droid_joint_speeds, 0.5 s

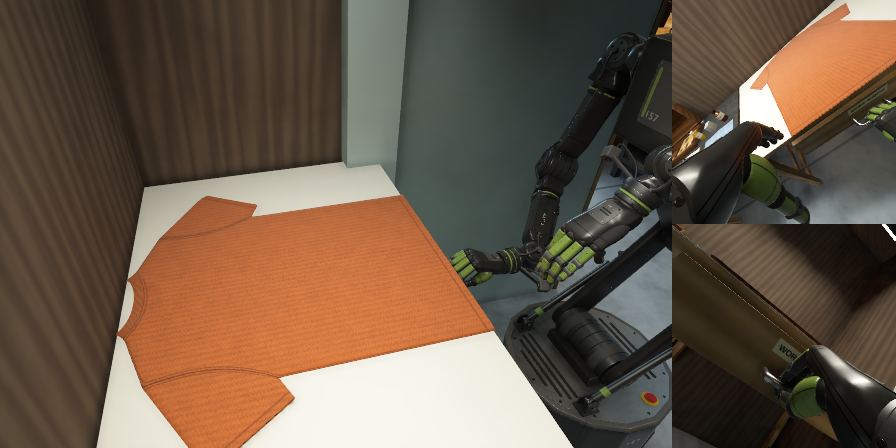R joints 22 1 -59 57 -86 -52 116, 564 13 19, 79 0 -61, 61 1 79, 0, tips 15 41 123, 21 48 124, 5 46 123, -12 51 121, -28 56 109. L joints 41 45 -31 123 40 -97 44, 470 229 258, 0 0 -100, -100 0 0, 96, tips 15 12 123, 21 -106 124, 4 -106 125, -13 -107 122, -28 -104 102. Torso joints 403. Base. Camera 1026 724 800, -19 -78 -59, -97 24 -1

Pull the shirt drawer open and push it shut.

[0.04, -0.02, 0.00, -0.07, 0.00, 0.02, 0.03, 1.00, -0.009, -0.066, 0.037, 0.003, 0.032, 0.018, 0.000, 0.007, 0.006, 0.000, 0.000, 0.000, -0.003, 0.009, 0.005, 0.00, 0.00, 0.00, 0.00, 0.00, 0.00, 0.00, 0.00, 0.000, 0.000, 0.000, 0.000, 0.000, 0.000, 0.000, 0.000, 0.000, 0.000, 0.000, 0.000, 0.000, 0.000, 0.000, 0.000, 0.000, 0.000, 0.000]
